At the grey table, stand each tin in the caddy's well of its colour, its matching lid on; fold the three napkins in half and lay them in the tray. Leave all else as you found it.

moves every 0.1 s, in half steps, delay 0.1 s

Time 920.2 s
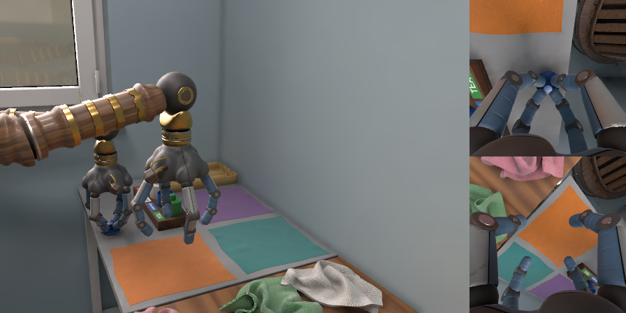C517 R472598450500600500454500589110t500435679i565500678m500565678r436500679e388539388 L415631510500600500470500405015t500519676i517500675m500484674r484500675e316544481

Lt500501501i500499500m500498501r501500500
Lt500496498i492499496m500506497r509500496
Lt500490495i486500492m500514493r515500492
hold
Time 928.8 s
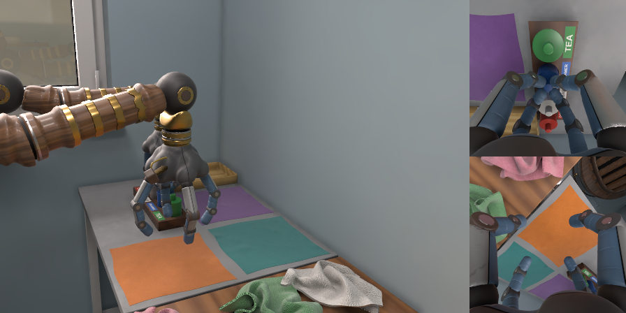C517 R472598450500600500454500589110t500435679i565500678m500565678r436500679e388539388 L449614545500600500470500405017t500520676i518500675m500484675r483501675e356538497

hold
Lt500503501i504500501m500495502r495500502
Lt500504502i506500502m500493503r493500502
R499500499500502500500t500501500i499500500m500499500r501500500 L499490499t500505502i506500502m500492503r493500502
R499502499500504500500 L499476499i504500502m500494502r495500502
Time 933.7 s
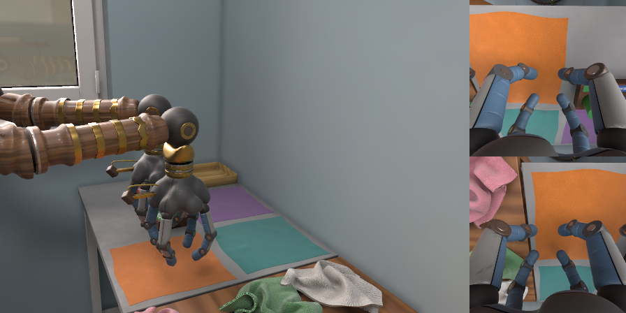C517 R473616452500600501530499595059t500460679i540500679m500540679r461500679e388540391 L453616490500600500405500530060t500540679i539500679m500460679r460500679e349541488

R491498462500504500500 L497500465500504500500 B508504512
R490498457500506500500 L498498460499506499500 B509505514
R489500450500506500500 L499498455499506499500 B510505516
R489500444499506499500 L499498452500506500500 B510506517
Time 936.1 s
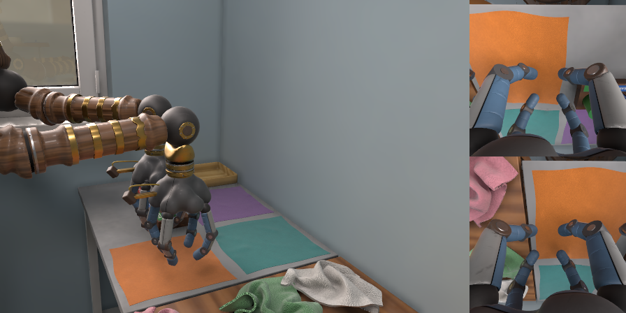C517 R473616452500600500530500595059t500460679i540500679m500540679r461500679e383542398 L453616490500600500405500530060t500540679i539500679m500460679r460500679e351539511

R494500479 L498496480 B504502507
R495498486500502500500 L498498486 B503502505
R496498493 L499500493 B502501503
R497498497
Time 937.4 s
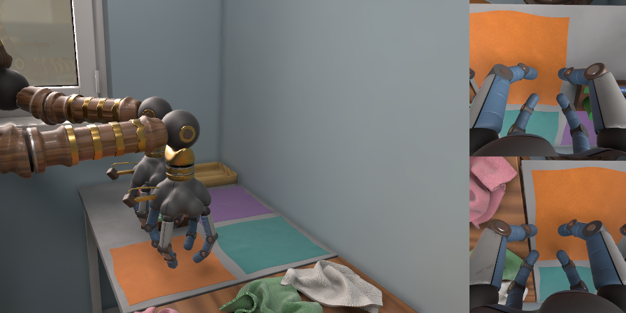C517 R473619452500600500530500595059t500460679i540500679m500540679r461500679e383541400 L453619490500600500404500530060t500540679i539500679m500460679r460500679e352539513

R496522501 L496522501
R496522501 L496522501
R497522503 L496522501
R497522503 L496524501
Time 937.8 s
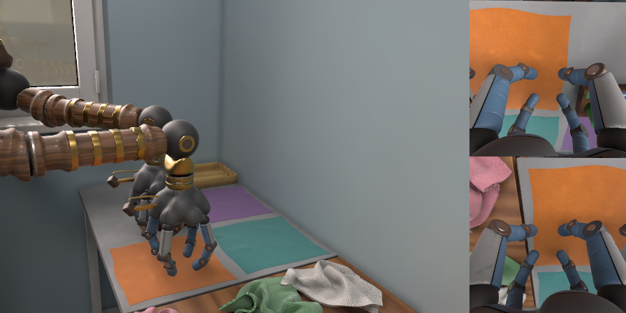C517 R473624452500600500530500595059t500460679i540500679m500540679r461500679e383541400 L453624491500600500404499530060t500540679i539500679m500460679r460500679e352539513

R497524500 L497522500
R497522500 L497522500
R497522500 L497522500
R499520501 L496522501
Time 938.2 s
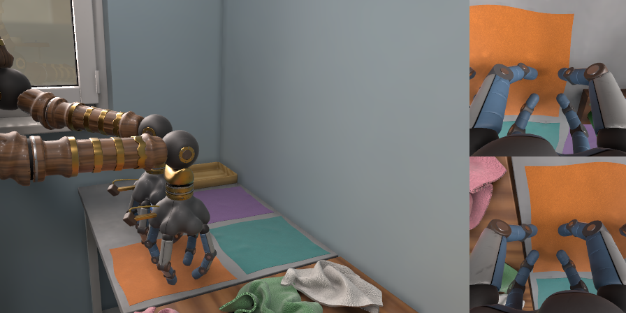C517 R472630453500600500530500595059t500460679i540500679m500540679r461500679e384542401 L453630491499600500404499530060t500540679i539500679m500460679r460500679e353538513

R497518500 L497518500
R497514500 L497514500
R497508500 L500508500
R497502500
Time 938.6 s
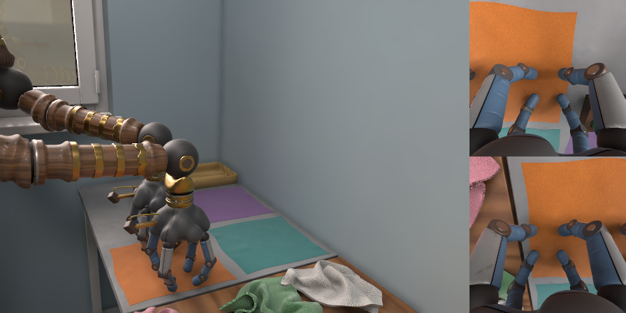C517 R473634453500600500530500595059t500460679i540500679m500540679r461500679e384542401 L453633491500600500404500530059t500540679i539500679m500461679r461500679e354538513

hold
R497502500 Lm500499500
hold
Rt500502500i498500500m500498500r502500500 Lt500498500i498499500m500501500r501499500
Rt500504499i494500498m500493498r506500498 L496502501t500494498i491500497m500509497r508500497
R497502497t500502500i498500500m500499500r502500500 Lt500488495i483500493m500517493r517500493
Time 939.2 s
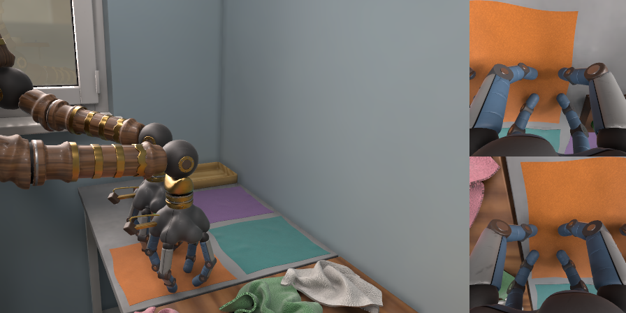C517 R473634453500600501530499595058t500461679i539500679m500539679r461500679e384542401 L453634491500600501404499530059t500540679i539500679m500461679r461500679e354538513

Rt500505499i492500498m500493498r508500498 Lt500484493i479500490m500522490r522500490
Rt500499501i501500501m500502501r499500501 Lt500504502i506500503m500494503r494500503
Rt500498501i502500501
Rt500501500i499500500m500499500r501500500 Lt500508504i513500506m500487506r488500506
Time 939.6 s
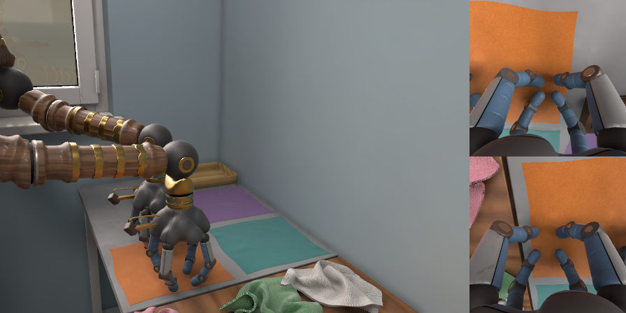C517 R473634452500600500530500595050t500465678i535500678m500535678r465500678e384542401 L453634491500600500404500530040t500532676i528500675m500472675r472500675e354538513

R497500500t500506498i491500497m500490497r509500497 Lt500502502i504500502
Rt500511495i484500493m500484493r516500493 Lt500499500i497500499m500502499r502500499
Rt500510496i486500494m500486494 Lt500496498i491500497m500508497r507500497
Rt500494503i509500504m500509504r492500504 Lt500494497i488500495m500511496r511500496
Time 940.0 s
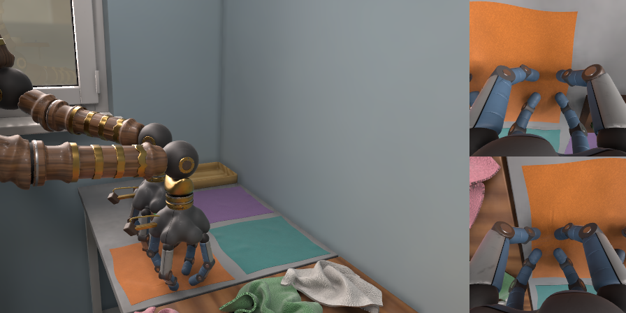C517 R473634452500600500530500595032t500473675i524500674m500524674r475500674e384542401 L453634491500600500404500530048t500534678i534500678m500466678r466500678e354538513

Rt500492504i509500505m500509505r490500506 L499500501t500489496i484500493m500516494r516500494
R499498499t500498501i503500502m500502502r497500502 Lt500485493i479500489m500521489r521500489
Rt500504498i492500497m500492497r507500497 Lt500506503i508500504m500492504r493500504
Rt500504499i494500498m500494498r506500498 Lt500511506i517500508m500483508r483500508
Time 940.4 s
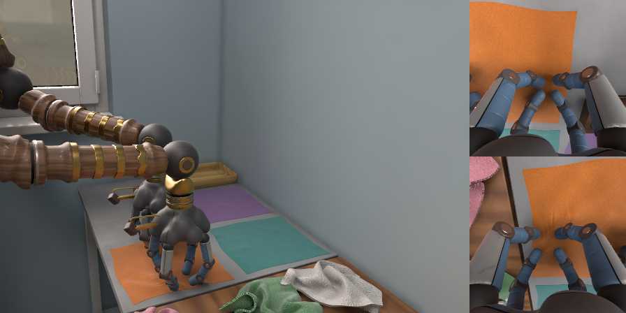C517 R473634452500600500530500595042t500468678i530500677m500530677r470500677e384542401 L453634491500600500404500530020t500523673i517500671m500483671r483500671e354538513

R497498500t500503499i495500498m500495498r505500498 Lt500509506i517500509m500484509r484500509
Rt500507498i490500496m500490496r510500496 L496498501t500502502m500494503
Rt500508497i489500495m500489495r510500495 Li500500501m500500501r500500501
Rt500505499i494500498m500494498r506500498 Lt500497499i494500498m500507498r506500498
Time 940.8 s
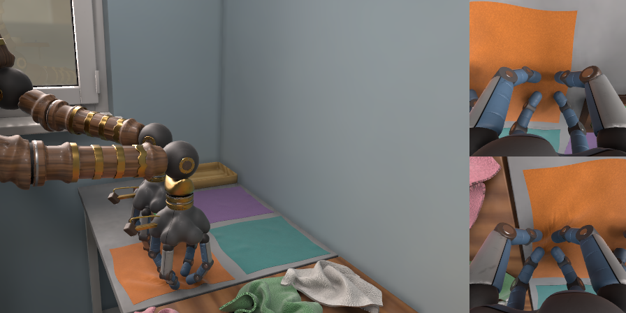C517 R473634452500600500530500595023t500476675i519500673m500519673r481500673e384542401 L453634491500600500405500530042t500531678i531500678m500469679r470500678e354538513

R499498499t500501500i499500501m499498500r500500501 L496502501t500492497i488500495m500512495r511500495
Rt500499502i503500503m499501502r497500503 Lt500488494i482500491m500518491r518500491
Rt500497502i504500503m500504503r496500503 L499500501t500489495m500514493
Rt500497502i505500503m500505503r495500503 Lt500506504i510500505m500490505r490500505
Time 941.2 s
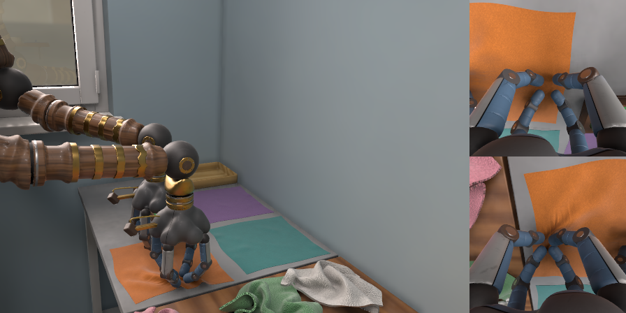C517 R473634452500600500530500595019t500478675i517500673m500517674r482500673e384542401 L452634491500600500404500530018t500521674i517500672m500483672r483500672e354538513

Rt500499501i503500502m500502502r498500502 Lt500509505i512500507m500488507r488500507
R499498499t500499501m500502502r498500502 Lt500503502i504500503m500497503r496500503
Rt500504499i494500498m500494498r506500498 L496500501t500503502i504500502m500497502r496500502
Rt500510495i486500493m500486492r514500493 L496500501t500494498i491500496m500509496r509500496
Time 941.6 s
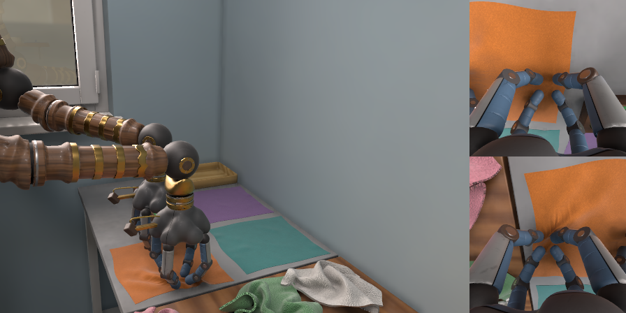C517 R473634452500600500530500595025t500476677i520500676m500520676r479500676e384542401 L452634491500600500404500530028t500525677i524500677m500477677r477500677e354538513

Rt500510495m500486492 Lt500501502i503500502m500497502r497500502
Rt500505498i494500497m500494497r506500497 Lt500497499i494500498m500506498r506500498
Rt500504498i493501496m500492496r507500496 Lt500491495i486500493m500514492r514500493
R499500499t500504499r507500497 L497500503t500502502i503500502m500497502r497500502
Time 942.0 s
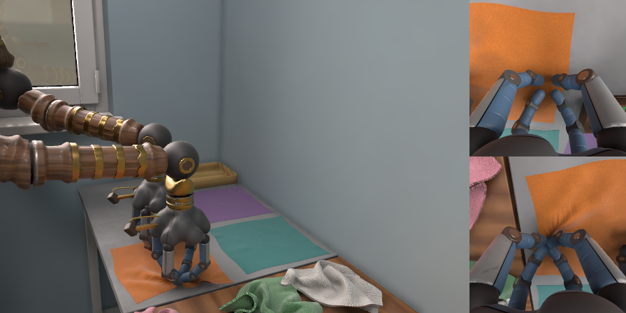C517 R473634452500600500530500595007t500485673i511499671m500511672r489500671e384542401 L452634492500600500404500530022t500522677i521500676m500480676r480500676e353538513

Rt500503499i494501497m500494497r506501497 Lt500496499i496500498m500505498r504500498
Rt500501500i496501499m500496498r503501499 Lt500506504i509500506m500490506r490500506
Rt500500501i499501500m500498500r501501500 Lt500499499i497500499m500502499r503500499
Rt500498502i501501502m500501502r498501502 Lt500504503i506500504m500493504r494500504
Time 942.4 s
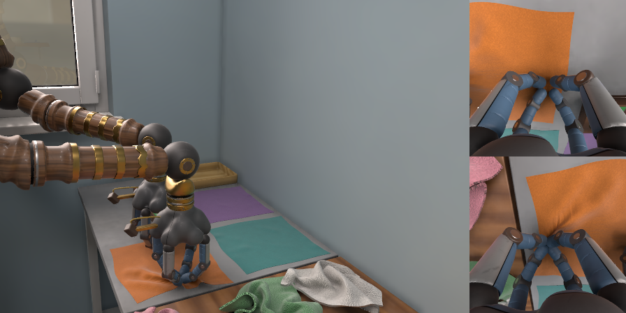C517 R473634452500600500530500595006t500485673i511499672m500511672r489499672e384542401 L452634492500600500404500530019t500520677i520500677m500482676r481500676e353538513

R497498500t500497502i503501502m500503502r496501502 Lt500504502i504500502r496500502
Rt500497502i504501503m500503502r496501503
Rt500497502i504501503m500504502r495500503 Lt500504502i503500501m500496501r497500501
Rt500497502i505500503m500504503r496500503 Li503500501m500496501r497500501
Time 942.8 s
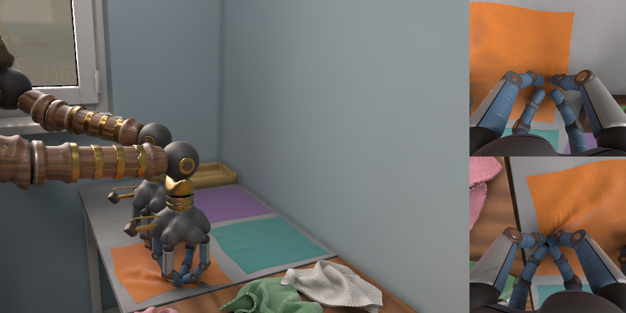C517 R473634452500600500530500595013t500482676i515500676m500514675r484500675e384542401 L452634492500600500404500530024t500522678i522500678m500479678r478500678e353538513

Rr496500502 Lt500503502m500496501r497500501
R497498503 Lt500504502i503500501m500496501r497500501
Rt500498501i502500501m500502501r498500501 Li503501502m499497502r497500502
hold
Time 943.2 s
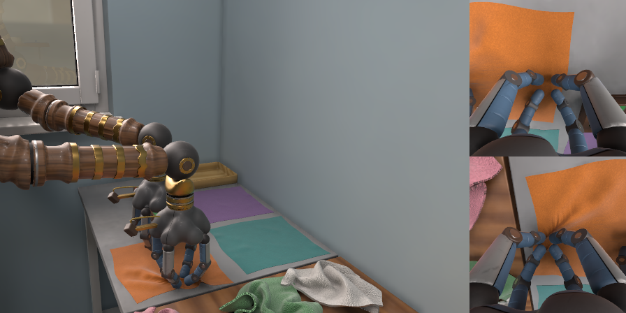C517 R473634452500600500530500595018t500480678i518500677m500518677r481500677e384542401 L452634492500600500404500530027t500523679i523500679m500476679r477500679e353538513

Lt500504502
Rr498500501 Lr497500501
Rt500499501 Lt500501500i501500500m500499500r499500500
Ri502500501m500502501 Lt500495497i492500496m500508496r508500496
R499502499t500500501r499500501 Lt500488494i483500491m500517491r517500491
Rt500504498i494500497m500494497r506500497 L496502501t500480489i472500483m500528483r528500483
R499502499t500510495i485500492m500485492r514500492 Lt500478485i469500477m500531477r531500477
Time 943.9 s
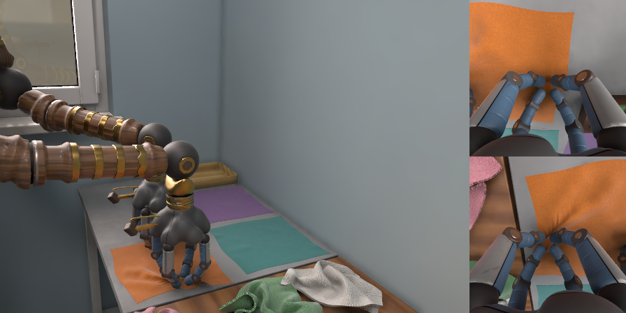C517 R473634452500600500530500595018t500480678i519500678m500518678r481500678e384542401 L452634492500600500404500530008t500515675i512500673m500487673r488500673e353538513

Rt500513493i480500489m500480489r519500489 Lt500484489i476499482m500525482r524499482
Rt500508495i487500492m500486492r513500493 Lt500509505i510499506m500490506r490499506
Rt500504498i491501495m499490495r508501496 Lt500500501i497499499m500504499r503499499
Rt500502499i494501497m499493497r505502498 Lt500489493i483499489m500517488r516499489
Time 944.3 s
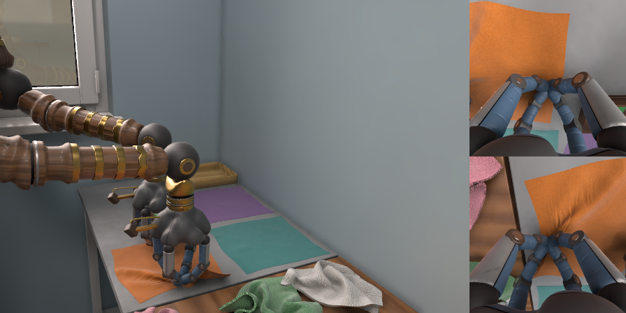C517 R473634452500600500530500595003t500487674i510499674m501510674r489498673e384542401 L452634492500600500404500530008t500515675i512501673m500488674r488501673e353539513

Rt500501500i496501499m499495498r503502499 Lt500483489i476499483m500525482r524500483
Rt500503499i494501497m500493496r506501497 Lt500505505i508499507m500493506r492499507
Rt500509495i486501491m500485490r514501492 Lt500507504i509500505m499493504r491500505
R499498499i486501492m500486491r513501492 L497498503t500507504i509500506m499492505r490500506
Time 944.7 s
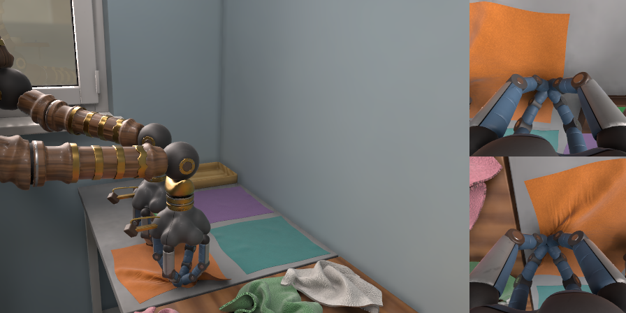C517 R473634452500600500530500595004t500487676i511499675m500511675r489499674e384542401 L452634492500600500404500530008t500515676i512501675m500487676r488501675e353538513

Rt500507496i488501493m499487492r511501494 Lt500501500i499500499m500501499r501500499
Rt500505497i490501494m499489493r509501495 Lt500490495i483499491m501516491r516499491
Ri491501495m499490495r508501496 Lt500501501i499500500m501500500r501499500
Rt500504498i492501496m499491495r507501496 Lt500496498i494500497m500506497r506500497
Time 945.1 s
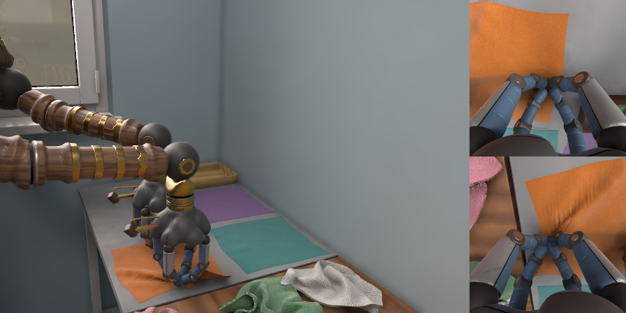C517 R473634451500600500530500595003t500487675i510499675m501510675r489499674e384542401 L452634492500600500404500530005t500513675i510500675m500489674r489500674e353539513

Ri493501496m499492495 Lt500491495i486500491m500514492r514500492
Rt500506497i490501494m499489493r510501494 Lt500501502i504500503m500497503r496500503
Rt500513492i480501487m500479486r519501487 Lt500497499i494499497m500506497r506499497
Rt500515491i478501485m499477484r522501485 Lt500503503i505499504m500495504r495499504
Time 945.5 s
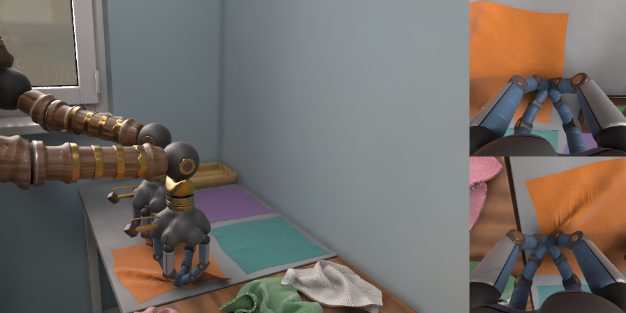C517 R473634451500600500530500595003t500487676i510499675m501510675r489499674e384542401 L452634492500600500404500530007t500514677i511501676m500487676r488501676e353539513

Lt500497499i495500498m500505498r504500498
Rt500516489i475501482m499474481r525502483 Lt500490494i485500491m500516491r515500491
Rt500520486i471501477m499470476r529502478 Lt500501501i501500501m500500501r499500501
Ri470501476m499469475r529502477 L497500500t500495497i492500495m500509495r508499496
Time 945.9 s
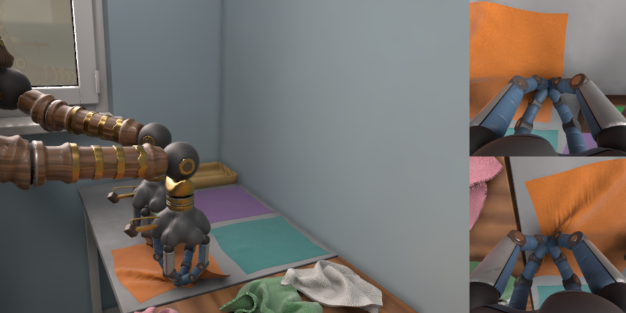C517 R473634451500600500530500595002t500489675i509499674m501510675r490499674e384542401 L452634492500600500404500530005t500513677i510500676m500488677r490501676e353539513

R499498499 Lt500487492i481500487m500519487r518499488
Rm499468475 Lt500501501i501500501m500501500r499500501
Lt500495497i491500495m500510494r508500495
Lt500487493i481500488m500520487r519500488
Rr530501476 Lt500484490i477500484m500524483r523500484
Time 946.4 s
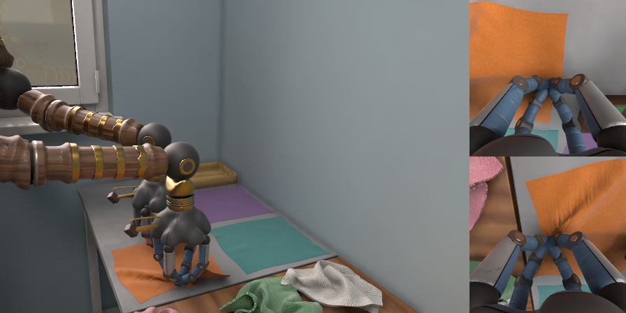C517 R473634451500600500530500595001t500489675i509499674m501510675r490498674e384542401 L452634492500600500404500530003t500512677i509501676m500489676r491501676e353539513

Lt500486491i479499485m500522485r520499486
Lt500502502i505500503m500497502r495499503
Lt500499500i498500499m500503499r502500500
Lt500502502i503500503m500498502r497500503
Lt500497499i495500498m500506497r504500498
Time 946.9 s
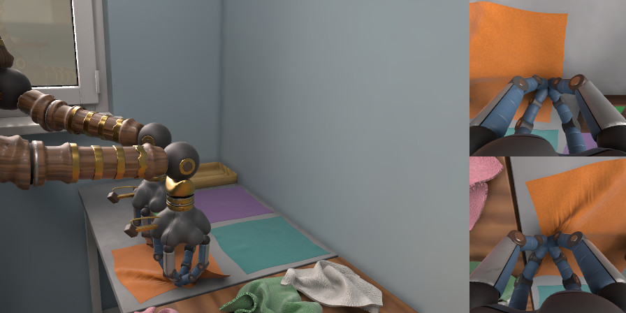C517 R473634451500600500530500595001t500489675i509499674m501510675r490498674e384542401 L452634492500600500404500530006t500513678i511500678m500487678r489500678e353539513

Lt500487492i480500487m500520487r519500487
L496502501t500477485i467500475m500533475r532500476
Lt500475482i465500471m500536471r535500472
Rt500520485
Lt500499502i500500502m500501502r500500503
hold
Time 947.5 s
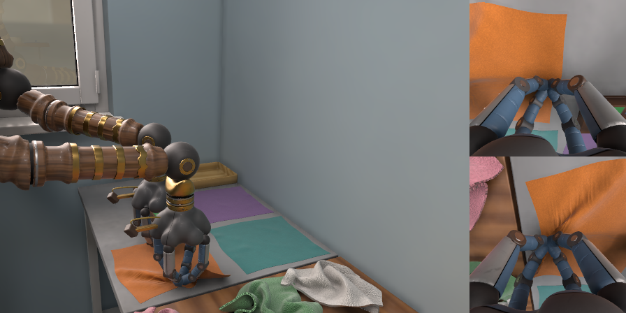C517 R473634451500600500530500595001t500489675i509499674m501510675r490498674e384542401 L452634492500600500404500530002t500511677i509500677m500489677r491500677e353539513

Lt500498502i498500502r501500502
Lt500495500i495500500m500506500r506500501
Lt500493499i492500501r507500501
Lt500492500i491501500m500509501r509500500
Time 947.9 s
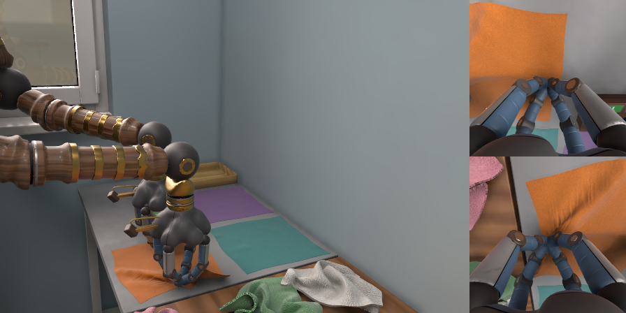C517 R473634451500600500530500595001t500489675i509499674m501510675r490498674e384542401 L452633492500600500404500530004t500512682i510500682m500488682r491500682e353539513

Lt500489498i491500498m500511498
Lt500481489i475500487m500525487r524500488
Lt500470479i458499472m500541473r543500472
Lt500462472i447500460m500552460r554500459
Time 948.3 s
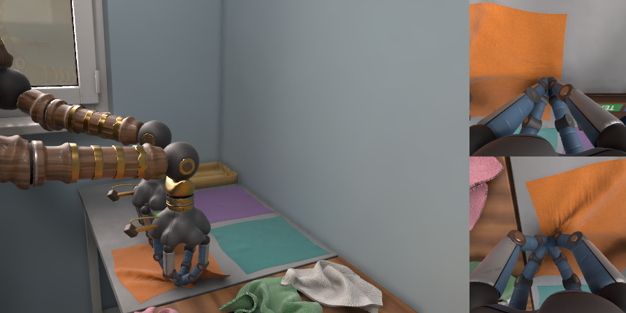C517 R473634451500600500530500595001t500489675i509499674m501510675r490498674e384542401 L452633492500600500404499530000t500511683i509501683m500492683r491501683e353538513

Lt500462473
Lm500550461
hold
hold
R499496501 L496506501
